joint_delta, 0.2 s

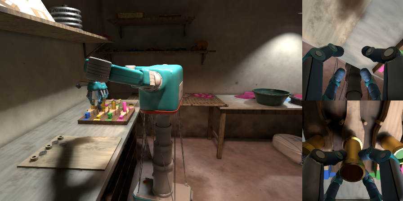R joints 91 21 -72 66 -90 91 97, 515 -21 168, 0 0 -100, -83 56 0, 28, tips 0 -21 122, 21 0 122, 0 20 121, -20 0 121. L joints 81 90 -66 128 -73 89 55, 343 330 235, 0 -1 -100, 100 -4 0, 42, tips 0 28 123, 27 0 123, 0 -27 123, -27 0 123. Torso joints 474. Base. Camera -245 1202 499, 26 -93 -25, -96 -27 -1

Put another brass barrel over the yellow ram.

R479493487500485477500485t500518490i473500484m500474484r526500484 L500500500500500500500501t500500500i500500500m500500500r500500500 B500500500
